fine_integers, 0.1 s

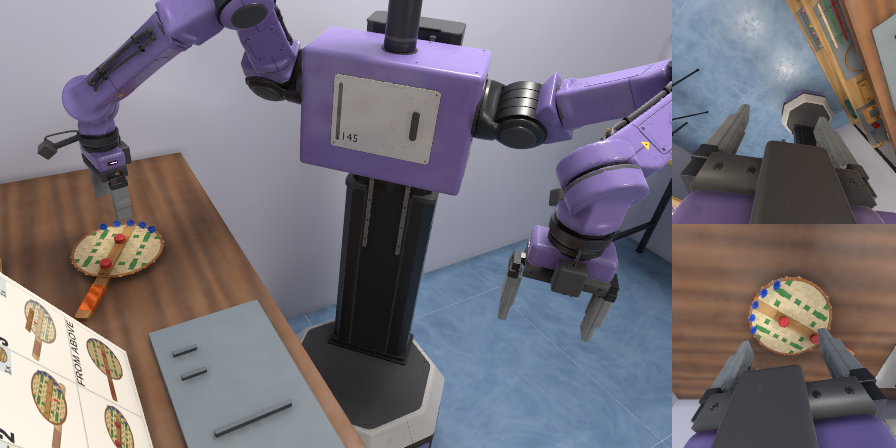R 341 -472 117, 1 0 -100, 52 86 0, 94. L 478 317 225, 0 0 -100, 0 -100 0, 94. Base. Camera 1048 184 712, -79 -22 -58, -31 95 6
34081,-47249,11687,8438,30195,-28,9360,47806,31720,22510,-31411,-1,11,9400,0,0,0

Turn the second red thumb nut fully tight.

34097,-47247,13979,8456,30238,-4,9360,47841,31723,22499,-31415,-1,3,9400,2,5,-3
